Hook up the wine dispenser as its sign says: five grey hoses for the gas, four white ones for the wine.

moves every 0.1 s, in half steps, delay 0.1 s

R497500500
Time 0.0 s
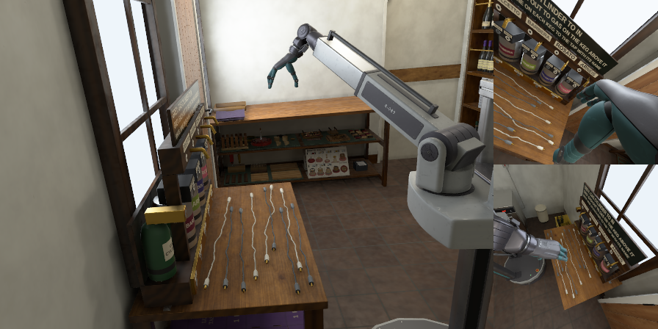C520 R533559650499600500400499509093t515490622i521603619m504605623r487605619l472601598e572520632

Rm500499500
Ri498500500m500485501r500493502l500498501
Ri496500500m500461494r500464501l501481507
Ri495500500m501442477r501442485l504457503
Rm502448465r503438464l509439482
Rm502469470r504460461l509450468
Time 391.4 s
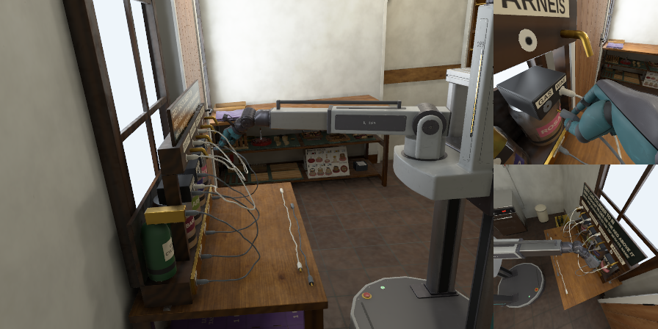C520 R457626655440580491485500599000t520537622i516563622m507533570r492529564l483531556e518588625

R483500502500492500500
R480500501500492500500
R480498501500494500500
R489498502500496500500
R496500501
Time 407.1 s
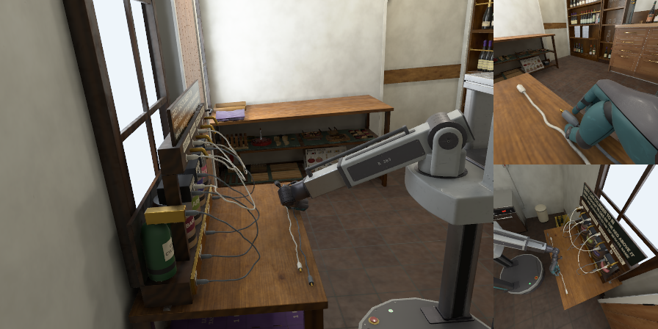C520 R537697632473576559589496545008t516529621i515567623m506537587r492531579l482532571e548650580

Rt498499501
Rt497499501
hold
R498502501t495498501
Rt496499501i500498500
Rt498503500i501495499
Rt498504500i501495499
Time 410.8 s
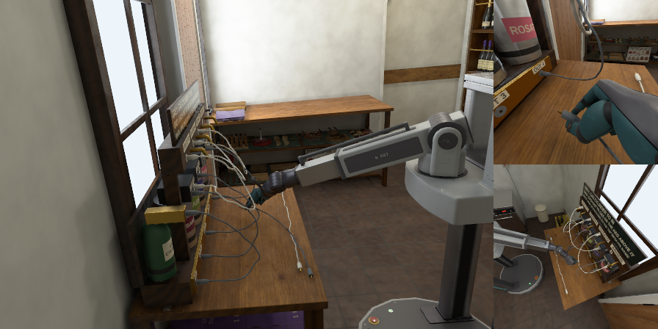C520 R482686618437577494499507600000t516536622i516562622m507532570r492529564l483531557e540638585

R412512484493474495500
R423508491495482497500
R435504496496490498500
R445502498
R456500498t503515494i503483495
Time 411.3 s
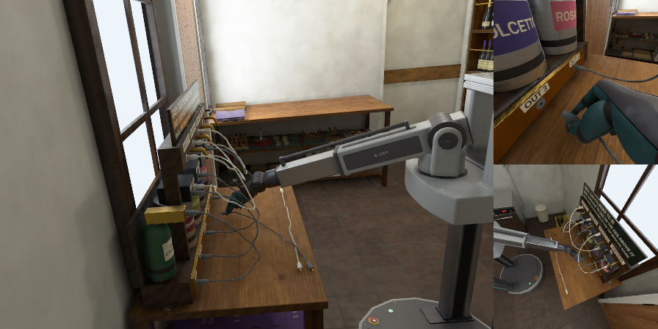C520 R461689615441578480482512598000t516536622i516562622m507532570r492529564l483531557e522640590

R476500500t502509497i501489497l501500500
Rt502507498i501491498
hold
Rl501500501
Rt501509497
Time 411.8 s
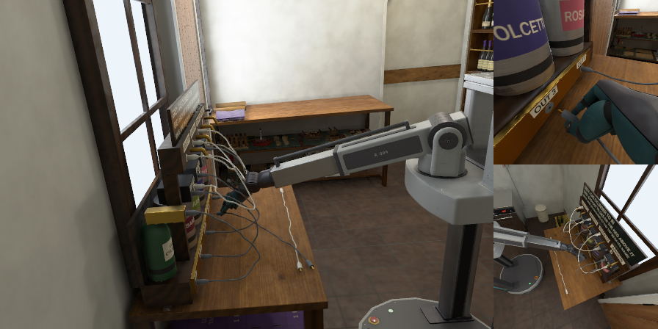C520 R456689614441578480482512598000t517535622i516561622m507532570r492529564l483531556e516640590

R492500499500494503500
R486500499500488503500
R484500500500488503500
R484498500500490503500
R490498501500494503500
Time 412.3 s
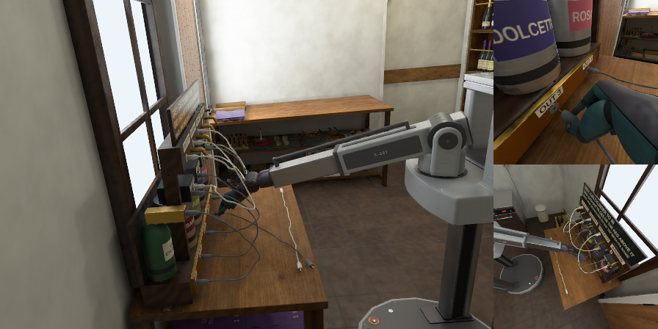C520 R454688614441577475475512596000t517535623i516561622m507532570r492529564l483531556e515640592

hold
hold
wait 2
R494500500
R490500501
R490500501
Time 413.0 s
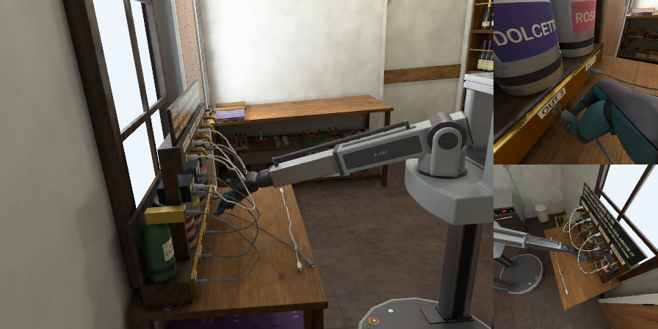C520 R452688614441576474473511596000t517535623i516561622m507532570r492529564l483531556e514641593

R492500499
R494500500
hold
R497500500t501512496i501490498
Rt502514495i502488497
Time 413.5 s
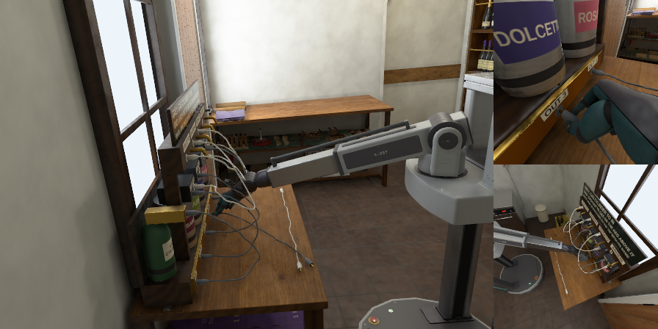C520 R451688614441576474473511596000t517535623i516561622m507532570r492529564l483531556e513641593

Rt502518492i502484495m500500501
Rt504527487i505475491r500500499l500500502
R497500500t504531484i506470488l500500501
hold
Ri506469487m500500499
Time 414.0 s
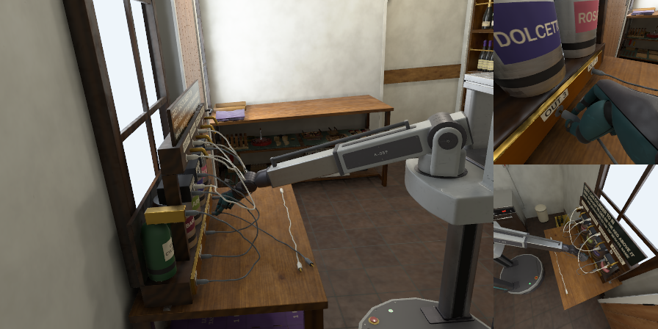C520 R451688614441576474473511596000t517536622i516561622m507532571r492529564l483531557e513641593

R493500498
R487500498
R483500496
R482500495
hold
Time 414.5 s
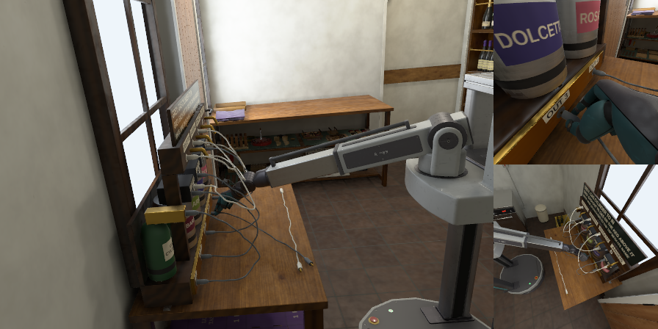C520 R449688614441576474473511596000t517536622i516561622m507532570r492529564l483531557e512640593

hold
R490502495
Ri506470488
Rt504523489i504477492
R493500495t501508497i501492498r500500499
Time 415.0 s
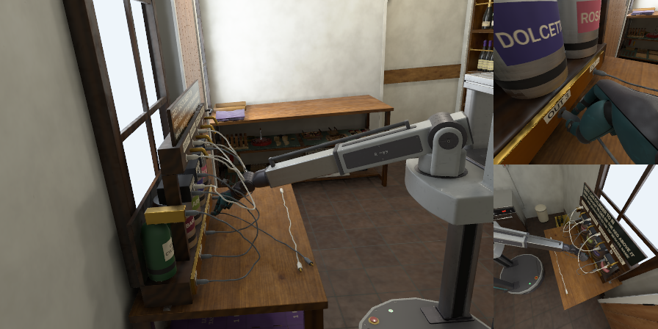C520 R449688614441577474473511596000t516536622i516561622m507532570r492529564l483531557e511641593

R497500497t500499500i500501500r500500499
R499498498500500500500r499500500
R500498500t500499500r499500500
R501498502t500499500i500499500r500500499
R504500502t500497499i500502500r501500500
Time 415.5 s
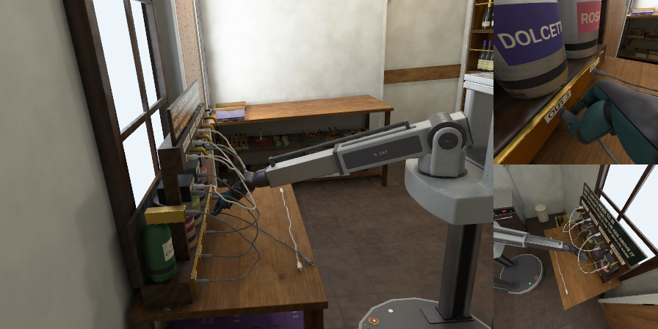C520 R449688614441577474473511596000t516534622i516563622m507532570r492529564l482531557e511640593

R511504498500502500500t499493500i499506501m500500504r500500503l500500504
R520508496500506500500t499492500i499507501m500501507r499501506l500501505
R522508494500506500500i499505500m500500509l500500506
R520508496499504498500t500497500i500501500m500503510l500501509
R513506497499504498500m500502506r500500506l500500505
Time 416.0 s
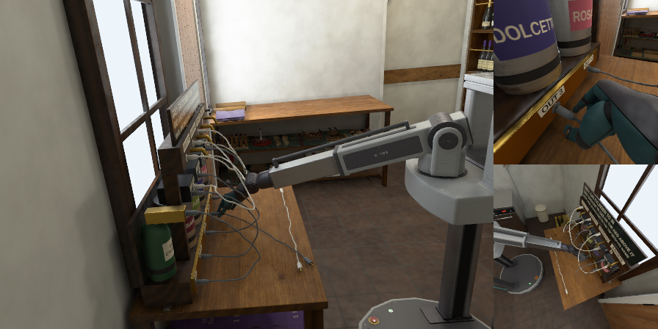C520 R454689613440576476477512597010t515526622i515570623m507533578r492530570l482531562e515641591

Rm500503506r500500506l500501504
Rl500501502
Rr500501503l500501505
Rm499501502
Rm499501502
R497502500t500502500i500499500
Rt499505500i500496500m500500501
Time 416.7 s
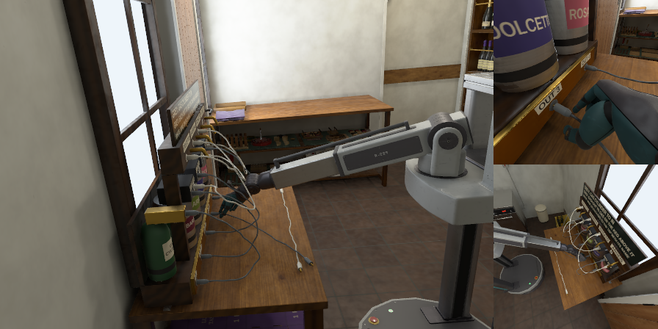C520 R455690613440577477478512597012t515526622i515569623m506536586r492531578l482532570e516641590

Ri500495500
Rt500505500i501495499
Rt500504500i500496499
Rt500504500i500497500
Rt500504500i500502500
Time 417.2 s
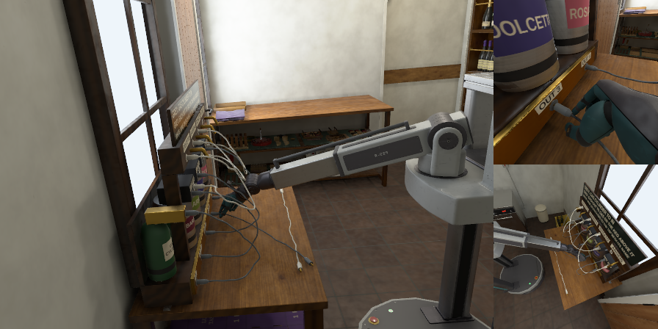C520 R455690613440577477478512597003t515532622i516563622m506536587r492531578l482532570e516642590

Rt500504500
Rt500504500i500499500
Rt500504500i500496499
Rt500504500
Rt500504500i501497499
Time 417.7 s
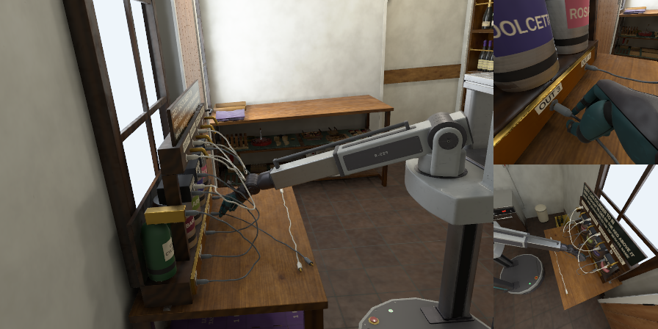C520 R455690613440577477478512597000t515537622i516562622m506536587r492531578l482532570e516642590

Rt500504500i500503501
Rt500504500
Rt500502499i499506501
Rt500507498i500499500m500498497r500500497l501500498
Rt500502499i500499500m500499500r499500500l501500500
Rt499505500i500495499
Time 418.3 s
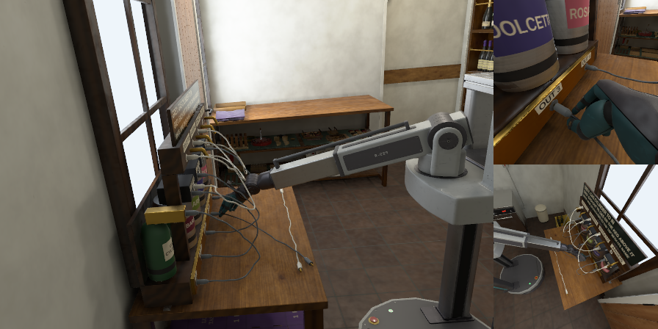C520 R455690613440577477478512597000t516541622i516564623m506537586r492531577l482532570e516642590

Ri500495499
hold
Rt500507499i500502501
Rt500509497i500499500m500499499
Rt501518493i501491498m500498496r501499497l501500498
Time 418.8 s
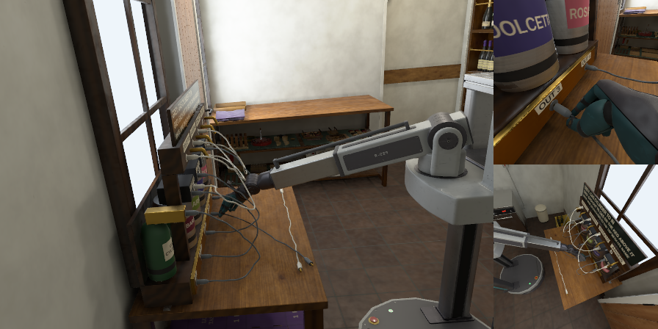C520 R455690613440577477478512597000t516541624i516561622m506537588r491531578l482532570e516642590

Rt501522490i502484496r501499496l502499496
Rt501520491i502487496m501498496
Ri502487496m501498496r500499496l502499496
Rt501519492m501498496r500499496l501499496
Rm500498496r500499496l501499496
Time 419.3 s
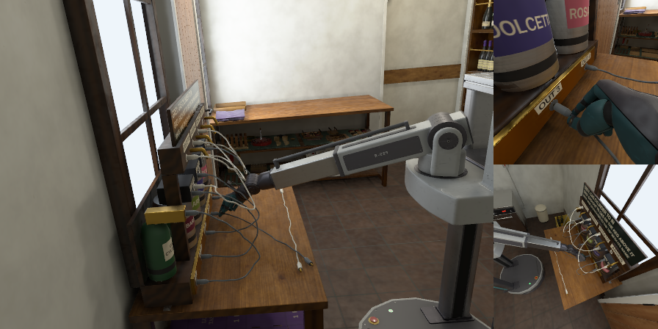C520 R455690613440577477478512597000t516544623i516558622m506538585r492530574l483531565e516642590

Rm500498496r500499496l501499496
Rm500498496r500499496l501500497
R494498502m501498496r500499496l501500497
R490498504m501498496r500499496
R484498500t502522490i503484495m501499496r500500496l500501498
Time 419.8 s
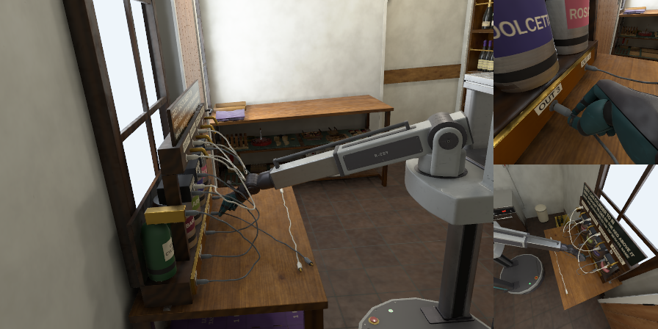C520 R454690613440577477478512597000t515545623i516559622m506538582r492528569l484530560e515641591

R477500498t503525488i504481493m500499496
R473502497t504528485i504477491m500499496r500500497l500501499
R471502494t504530483i503475489m500499496
Rt506531482i502473488r499500497
R479496494t508531481i504472487
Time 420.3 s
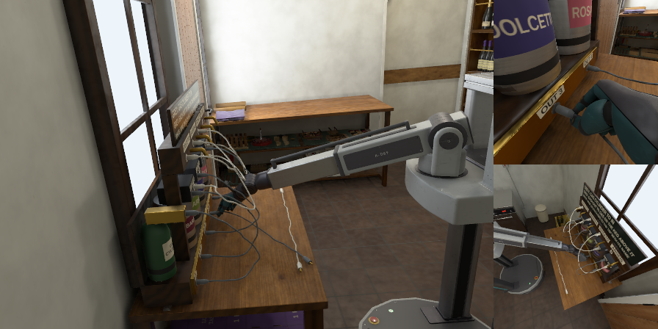C520 R452690614441577477479512597000t511548621i517557621m506539579r492528565l483531557e513642591

Rm501498498
Rt509531481i506471486r500501498
R482496495t509530482i505472487m501499499r500501499
R488496495t507519489i503481492m501498500r500501502l500500502
R492498497t505495499i500499500m500498504r500500503l500501509
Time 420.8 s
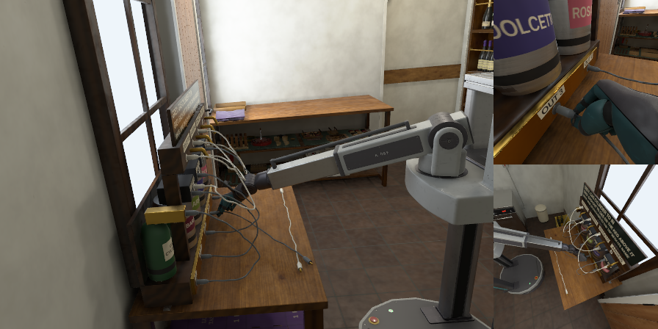C520 R452690614440577477479512597000t511548621i517556621m506540580r492529565l483531557e512642591

R496498498500500500500t504478501i498512502m500498508r499501508
R499496498t502476501i496515502m500498506l499501511
R503498500t502477501i496515501m500498503r499501504
Rt500491500i498507500m500498501r500501503
Rt500498500i499501500r500501503
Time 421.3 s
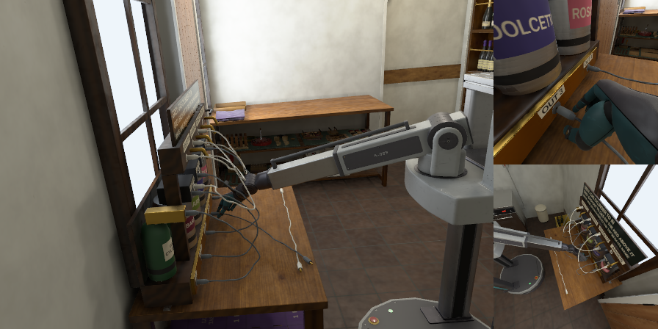C520 R452690614440577477479512597016t515523622i515572623m506537586r491530574l481531568e513641591

Rt500502500r500501503l501501502
Rt500502500
hold
Ri500499500
R500500500
R504500499
R507500496
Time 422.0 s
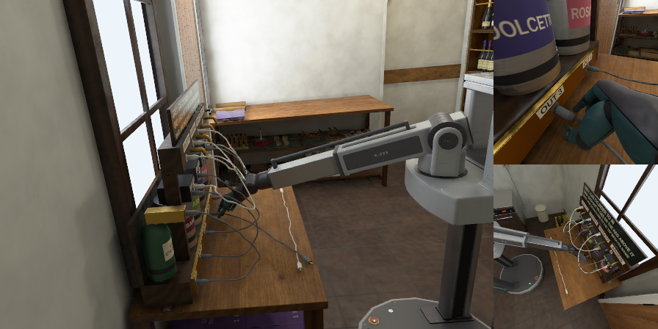C520 R453690614440577477479512597014t515524622i515571623m506536587r491531578l482532570e513641591

R507498496500498500500
R506498498
R504500499501498502500
hold
R500500500500500500500
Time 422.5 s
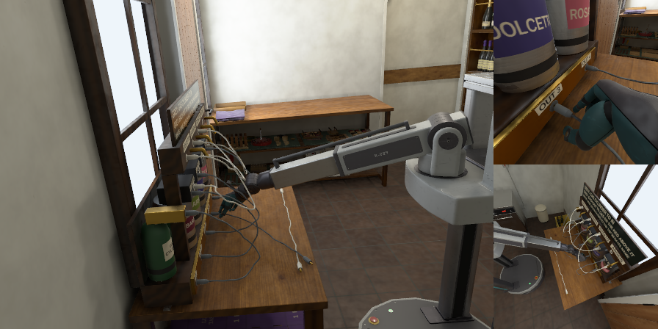C520 R455690613440577477478512597014t515524622i515571623m506536587r491531578l482532570e516641591

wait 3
Rt500501500i501495499
R500498500t500504500i501492499
Ri501494499
Rt500504500i500499500
Rt500504500
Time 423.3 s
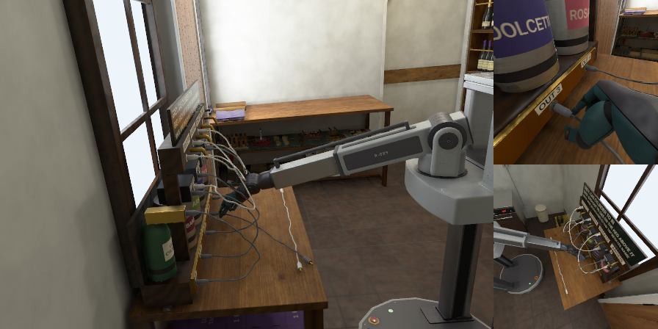C520 R455689613440577477478512597008t516527622i516564622m506536587r491531578l482532570e516641591

Rt499504500
Rt500504500
Rt500504500i500499500
Rt500504500
Rt500504500
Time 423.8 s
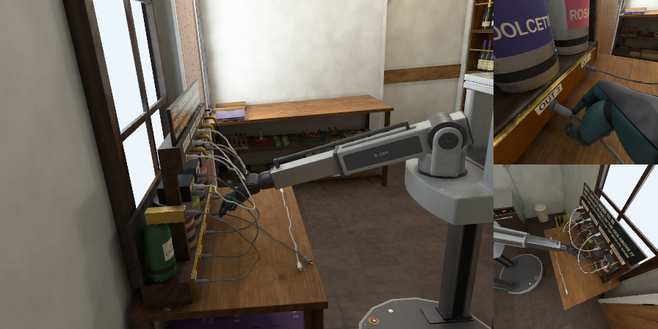C520 R455689613440577477478512597003t515533622i516565623m506536587r491531578l482532570e516641591

Rt500504500i500498500
Rt500503500i500497499
Rt499503500
Rt499503500i500498500
Rt500504500i500503501
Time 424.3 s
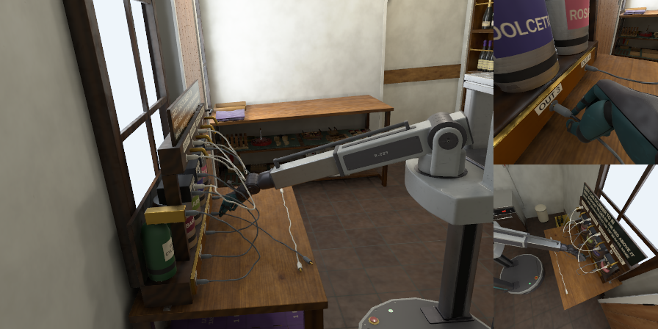C520 R455689613440577477478512597000t515538622i516562622m506536587r491531578l482532570e516641591

Rt500504500
Rt500504500i500499500
Rt500505499i500496499
Rt500504499
Ri501496499
Rt499505499i499507501
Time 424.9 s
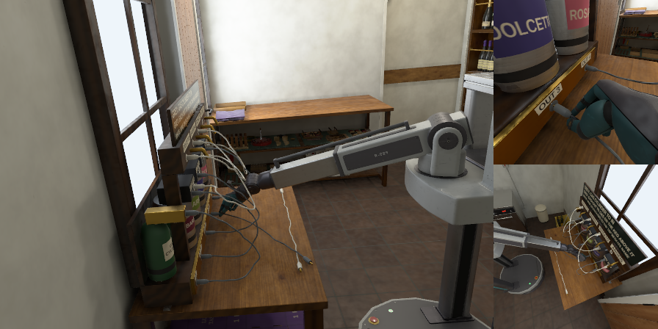C520 R455689613440577477478512597000t515540623i516561622m506537587r491531578l482532570e516641591

Ri499508501
Rt500506499
hold
Rt500506499i500502500
Rt499506499i500502500
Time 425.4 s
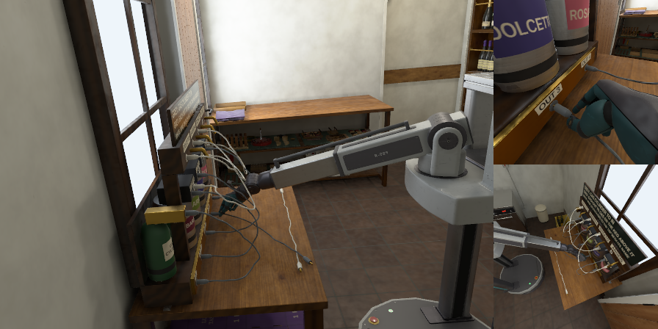C520 R455689613440577477478512597000t516541623i515568623m506537588r491531578l482532570e516641591

Ri500502500
Rt500509495i501494499m500499498r500500499l501500500
Rt501520489i502482496m501498496r500499496l501499497
Rt503529482i504471491l502499496
Rt503526485i504476492m501498496r500499496
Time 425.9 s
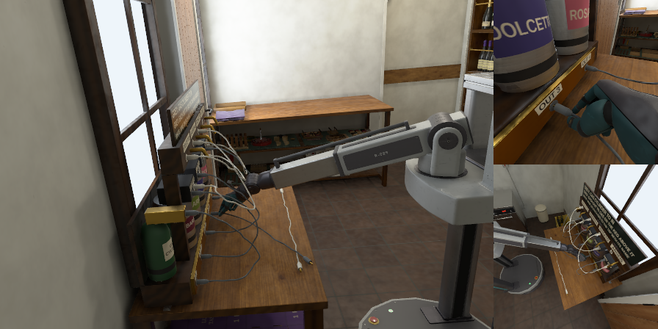C520 R455689613440577477478512597000t517545621i516564622m506538587r491531577l482532570e516641590

Rt501516492i502487497m500498496r500499496l502500496
R497500500t500511495i501494499m500498496r500499496l502500496
Rt500515493i501490497m500498496r500499496
Rt501518491i503486496m500498496r500499496l501499496
Rt501521488i503482494m500498496r500499496l500499496
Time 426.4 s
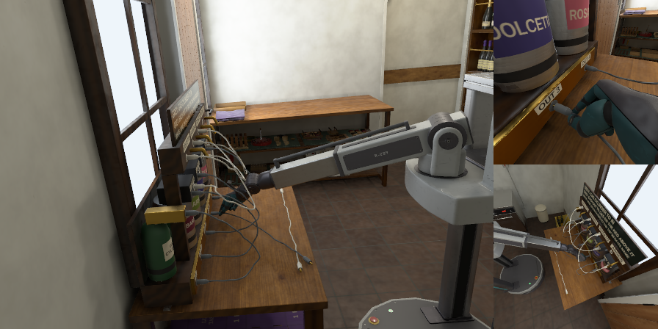C520 R455689613440577477478512597000t517546621i516562622m506537583r492529571l484531563e516641591

Rt502524487i504479493r500499496
Rt503527483i504475490m501499496r500499496l500500498
R493498498i504475490r500500496l501501498
R488496495m501499496
R481498493m500499496r500500497
R476500494m500499496r500500497
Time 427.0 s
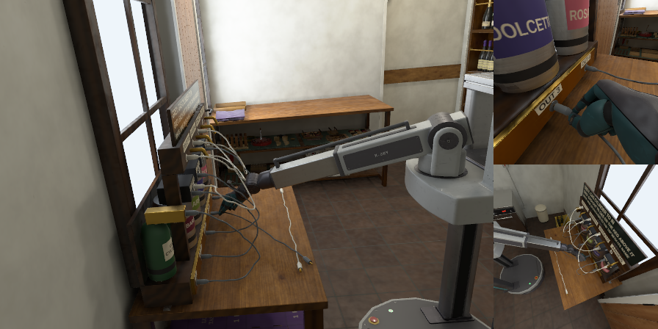C520 R455689613440577477478512597000t517548620i516562622m506537581r492528566l483531557e516641590

R472502495m500499496
R466502495t504526484
R469502495
R476500497m501499496
hold
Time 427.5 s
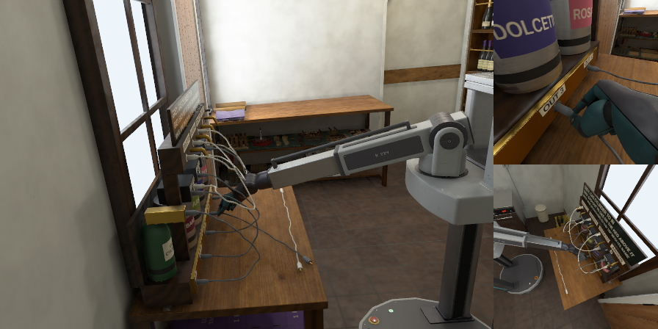C520 R453689613441577477479512597000t514548620i516562622m506537579r492528565l484531557e513641590

hold
R483498499t505521487i504478492m500499498r499501499l500500502
R490498501501500502500t503504496i502490497m500499500r499501505l500501504
R496498501500500500500t501483502i500505501m500499505r499503508l500501511
R501498502t500476502i499511501r500502510l500500508
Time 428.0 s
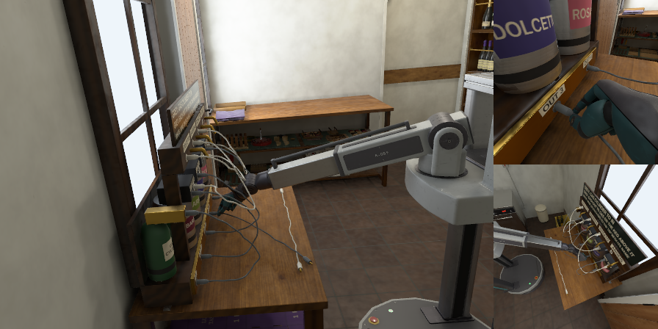C520 R453690613441577478479512597000t515547619i516561622m506537579r492529567l483531559e513641590

R503498500t500474502i499512501r500501507
R504500502t500485501r500501505l500500502
R506502500t500495500i500503500m500500501l499501506
R506500500i500500501m500500501
R504500502m500500501
